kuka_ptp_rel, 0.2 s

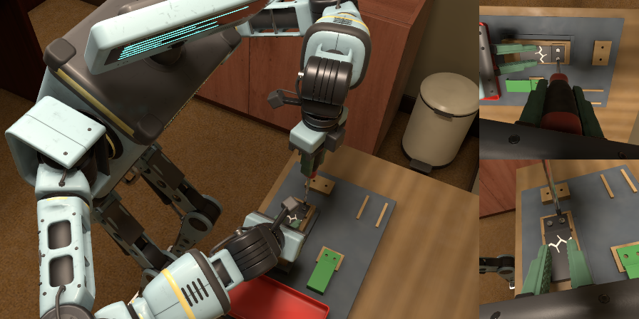R joints 112 55 -81 117 -65 48 -39, 464 -87 931, 2 79 -61, 100 -1 1, 20. L joints 142 6 -82 81 -71 103 -114, 475 -27 1063, 0 0 -100, 21 98 0, 29. Torso joints 341. Base. Camera 652 -632 1821, -31 56 -77, 88 48 0

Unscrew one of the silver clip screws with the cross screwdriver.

L: PTP_REL {A1 -0.99, A2 0.44, A3 -0.73, A4 1.33, A5 -0.73, A6 -1.19, A7 2.64}
L: GRIP(0.0)
